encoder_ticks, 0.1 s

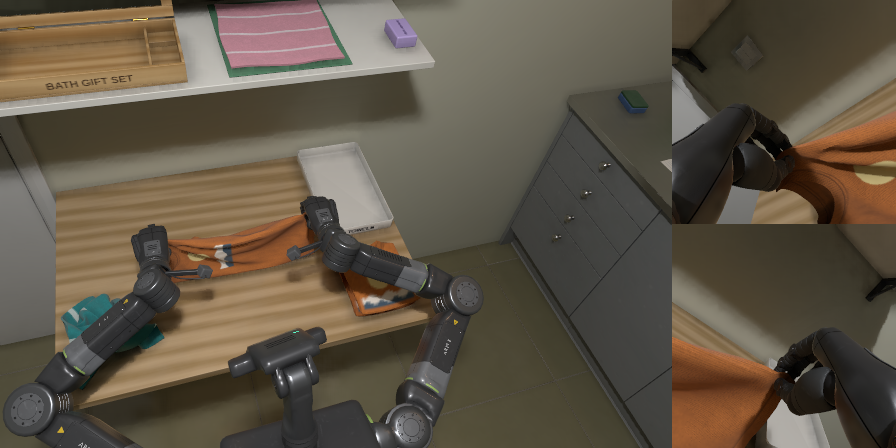R joints 122 46 -77 109 -139 75 -115, 674 -176 185, 57 0 -82, 82 0 57, 0, tips 16 47 121, 22 60 126, 5 58 125, -13 53 122, -28 55 109. L joints 121 48 -76 109 41 -73 63, 675 192 183, 57 0 -82, -82 0 -57, 0, tips 16 -45 122, 20 -59 125, 4 -59 125, -13 -53 122, -27 -56 109. Torso joints 85. Base. Camera -163 124 1244, 58 -26 -77, -31 -95 9
3437,2573,1174,3293,466,2900,742,0,16,47,121,22,60,126,5,58,125,-13,53,122,-28,55,109,3423,2599,1188,3293,2520,1215,2768,0,16,-45,122,20,-59,125,4,-59,125,-13,-53,122,-27,-56,109,85,0,0,2048

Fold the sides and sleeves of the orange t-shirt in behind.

3437,2574,1175,3295,466,2901,743,0,19,67,110,21,43,119,5,50,121,-13,53,122,-28,55,109,3423,2600,1189,3296,2520,1214,2769,0,19,-67,111,20,-43,119,4,-51,122,-13,-53,122,-27,-56,109,85,0,0,2048
